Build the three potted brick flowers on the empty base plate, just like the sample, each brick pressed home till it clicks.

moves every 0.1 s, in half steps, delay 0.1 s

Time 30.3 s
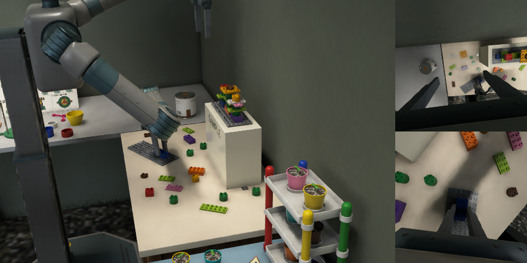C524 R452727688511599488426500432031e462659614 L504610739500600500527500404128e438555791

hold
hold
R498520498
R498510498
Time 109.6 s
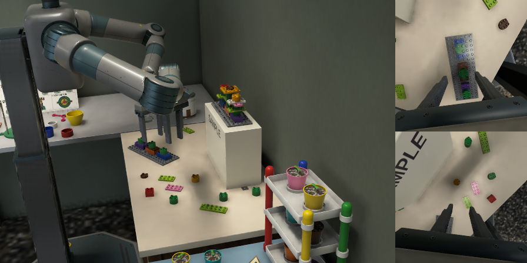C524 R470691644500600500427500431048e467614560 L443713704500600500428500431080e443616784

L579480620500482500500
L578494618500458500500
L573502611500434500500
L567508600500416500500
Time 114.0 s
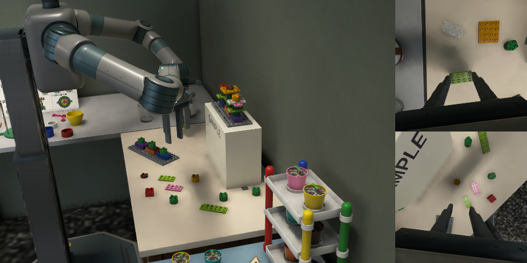C524 R470691644500600500427500431048e466614560 L475719744501600500538500407063e428617806

L446478361500588500500
L446480359500590500500
L444482362500590502500
L444484360500588502500
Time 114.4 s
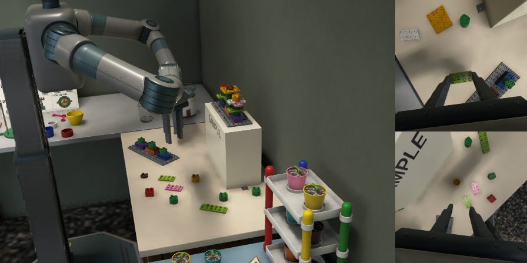C524 R470691644500600500427500431048e467614560 L468716722501600500492500400063e437615794

L446486361500586502500
L447492365498580500500
L451500375498570500500
L460512404498554500500
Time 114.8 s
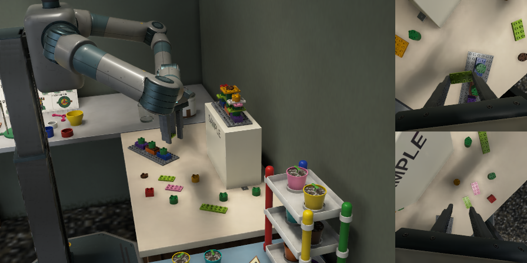C524 R470691644500600500427500431048e467614560 L460714700500600501447500415063e447614777

L472520436498538500500
L484518466
L491510485500510498500
L495504497
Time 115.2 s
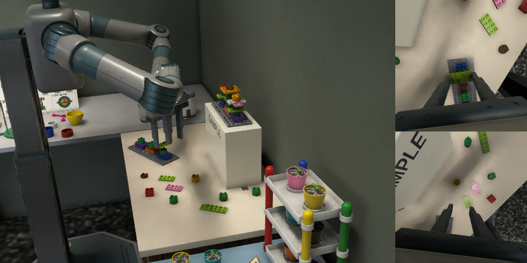C524 R470691644500600500427500431048e467614560 L455716687500600500428500431063e450617766

hold
hold
hold
hold
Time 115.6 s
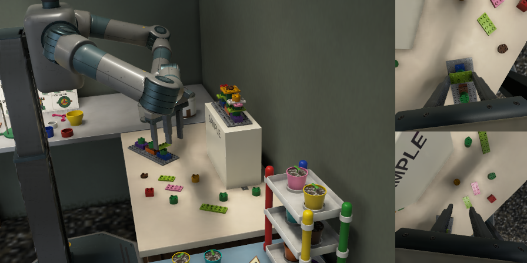C524 R470691644500600500427500431048e467614560 L454717686500600500427500432063e450617765

hold
L498498502
hold
L498498502
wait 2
L498508502
L497514505500498500500
L497518505
L496516503
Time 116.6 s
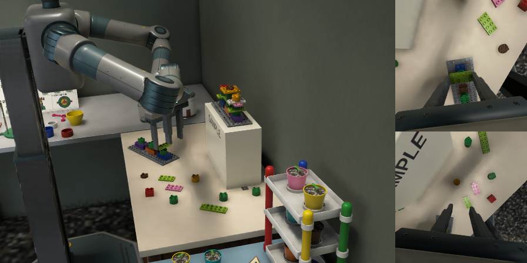C524 R470691644500600500427500431048e467614560 L454718687500600500427500432063e450618765

hold
L500504500
L498502500
hold
hold
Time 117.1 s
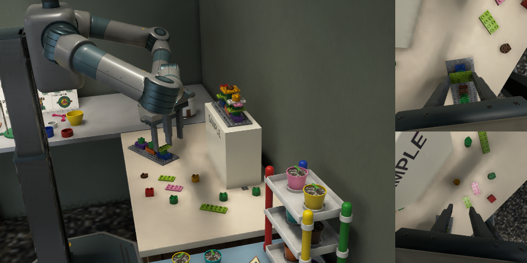C524 R470691644500600500427500431048e467614560 L454720687500600500427500431063e450619765

hold
L498504500
L498506500
L498514500
L498522500
L498524500
L498522500
L498510500
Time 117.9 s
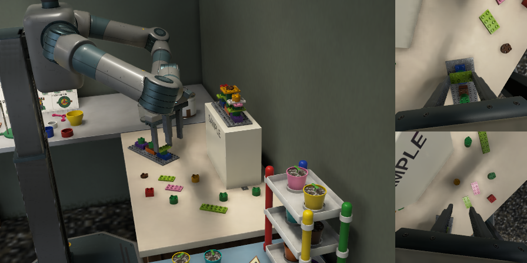C524 R470691644500600500427500431048e467614560 L454721687500600500427501431063e449620764

L498504500
L498502500
hold
hold
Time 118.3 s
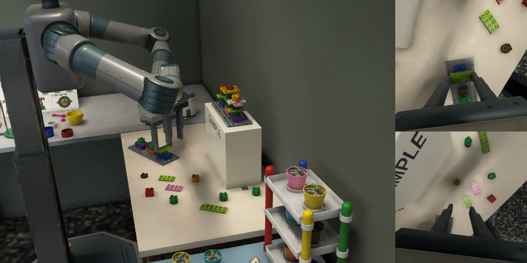C524 R470691644500600500427500431048e467614560 L454721687500600500427501431063e449620764

hold
L498498500
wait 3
R492508501500508500532 L498498500500500500517
R488522500500520500500 L498500500
R479544498500540500500 L498498500
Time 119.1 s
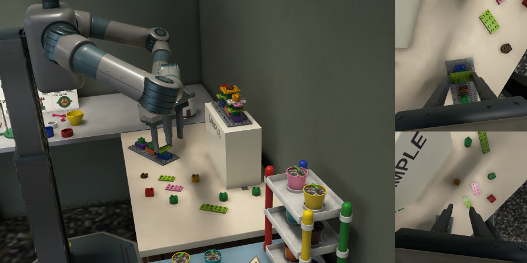C524 R470691644500600500427500432054e467614560 L454721687500600500427500431063e450620764

R473564495500558500500 L498496500
R468576494500570500500 L498484502
R466578492500576500500 L499468506
R466578494500580498500 L502444524498496500500
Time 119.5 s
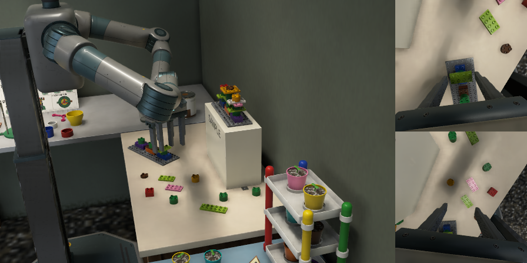C524 R467700643500600500412500453080e464620560 L455721687500600500427500431080e450619764

R468578494500580498500 L507426548498492500500
R471582495500580498500 L513424583500486500500
R475582496500576500500 L518430613500480500500
R481572497500564500500 L524440632500476500500
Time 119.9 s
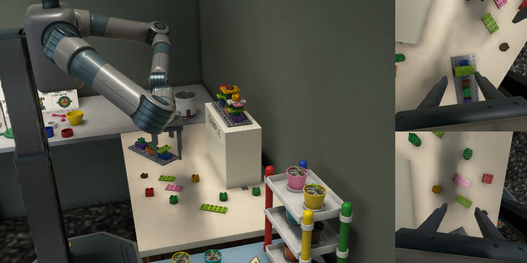C524 R462712642500600500400500494080e459629559 L456711692500600500430500429080e449612771

R487554498500548500500 L526448642500472500500
R494532499 L528452645500472500500
L526456646500470502500
L526456646500470502500
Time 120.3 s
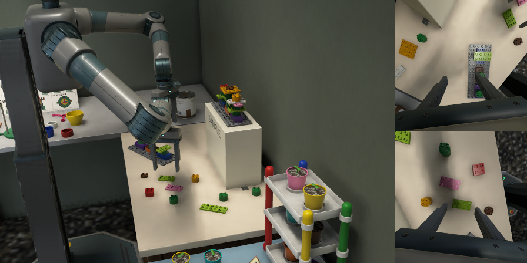C524 R460722641500600500403500524080e455636559 L460702713500600500440500420080e442604791

L526458646500468500500
L527460648502470500500
L527462648502470500500
L529462647502470500500e425464579
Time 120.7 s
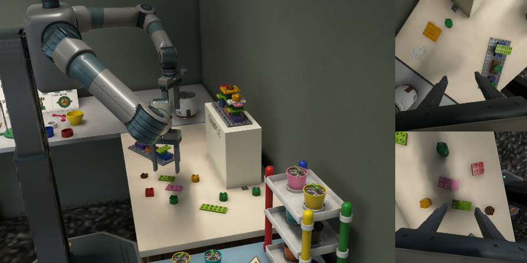C524 R460723641500600500403500525080e455636559 L465696736500600499454499411080e431598808

L529464647500470500500e424466573
L528470643500472500500e430474562
L525480636500476500500e436482552
L519496606502482500500
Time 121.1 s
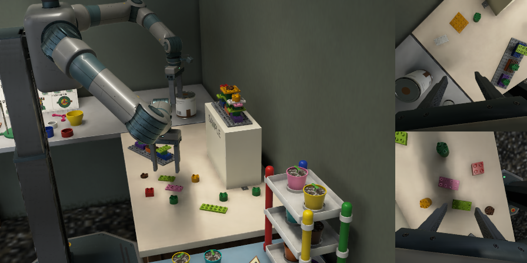C524 R460723641500600500403500525080e455636559 L470690759500600500469500405080e418592820

L514508575502488500500
L507510539
hold
hold
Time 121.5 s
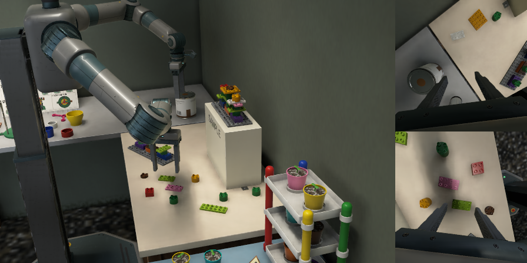C524 R460723642500600500403500525080e455636559 L472691773500600500477500403080e412592825

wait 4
L498498498
hold
hold
R496516501500502500500 L498498498
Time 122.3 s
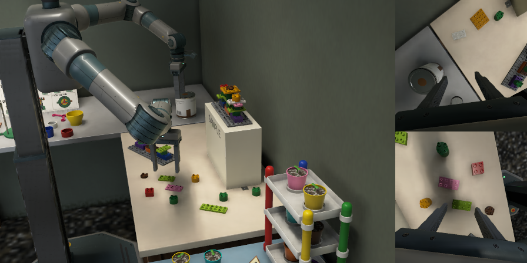C524 R460723641500600500403500525080e455636559 L472691774500600500477500403080e412592825

R494534501
R494548501e496518509
R496548499e496516509
R498536500e497512507
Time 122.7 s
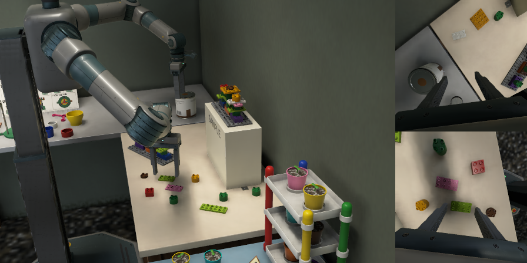C524 R460728642499600500403500526080e454638560 L472691774500600500477500403080e412592825

R498522498500500498492e499508504
R498510500
R498504500500500498460
R498500500500500500460
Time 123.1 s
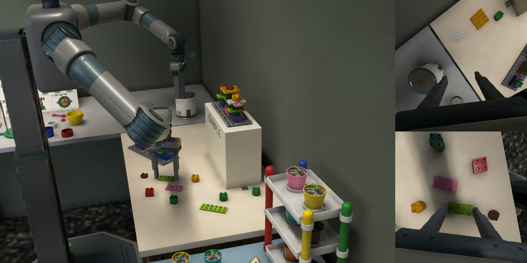C524 R460732642500600500403500526063e454640561 L472691774500600500477500403080e412592825

R498500500502500500490
R498500500502500500490
R498498500500500500490
R498484500500500500500
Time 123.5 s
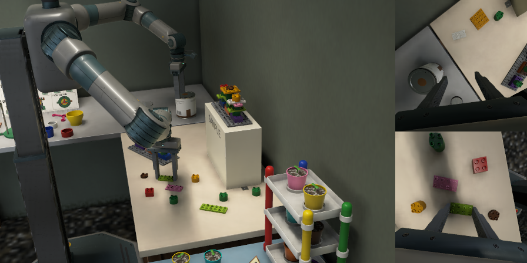C524 R460732642500600500403500526063e454640560 L472691774500600500477500403080e412592825

R496468503
R486444511500496500500
R468432524500488500500
R440434550500478500500
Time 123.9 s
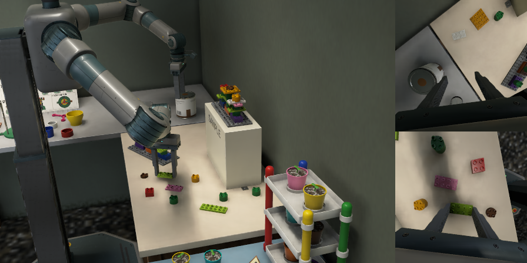C524 R459727642500600500403500525063e455639560 L472691774500600500477500403080e412592825

R418448572500466500500
R403462593500458500500
R401472603498452500500
R409476612500450500500e546550640
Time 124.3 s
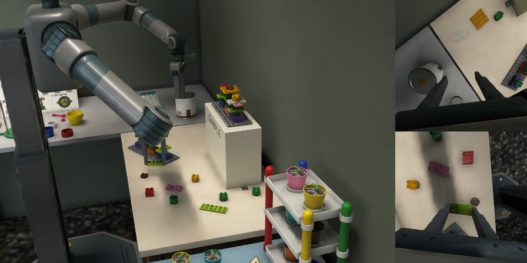C524 R447719653501600500400500508063e459642568 L472691774500600500477500403080e412592825

R418480617500448500500
R428482621500448500500
R437484625500448500500
R446484630500448502500
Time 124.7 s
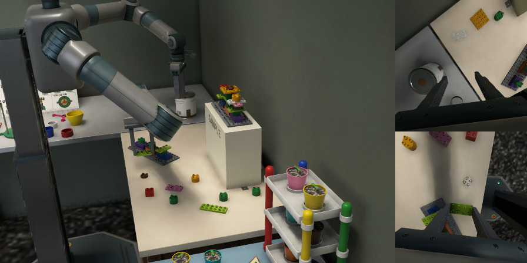C524 R434716672501600500402500480063e465649590 L472691774500600500477500403080e412592825

R457484634500448502500
R468486638500450500500
R479486642500450500500
R487494643502454500500
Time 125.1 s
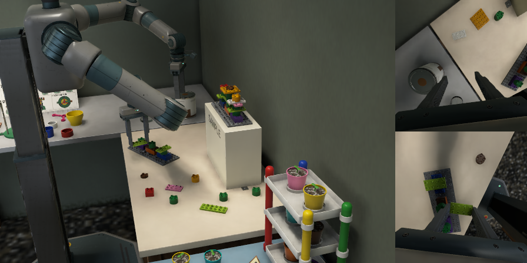C524 R428714693500600499411500454063e469652617 L472691774500600500477500403080e412592825

R494500635502456500500
R497514604502466500500
R500520569502476500500
R500520535
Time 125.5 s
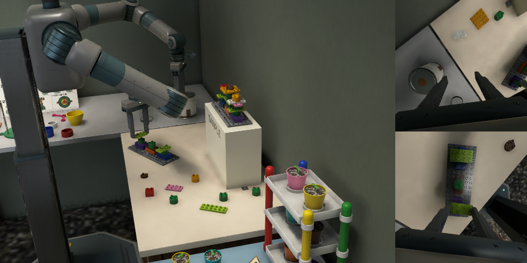C524 R427715713500600499424499435063e469650639 L472691774500600500477500403080e412592825

R501512514502494500500
hold
hold
R498498498
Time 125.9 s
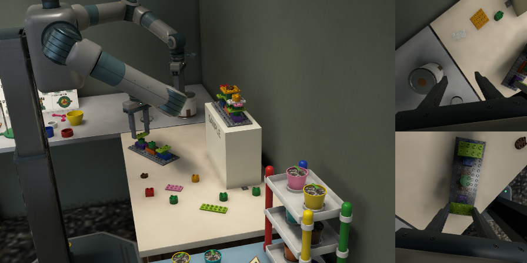C524 R427717716500600500427500432063e468650643 L472691774500600500477500403080e412592825

hold
hold
hold
R499498494
hold
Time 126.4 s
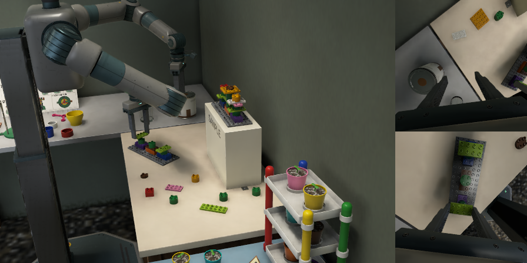C524 R427717716500600500427500432063e468650643 L472691774500600500477500403080e412592825

hold
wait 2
R499508496
R499516496
R499518496
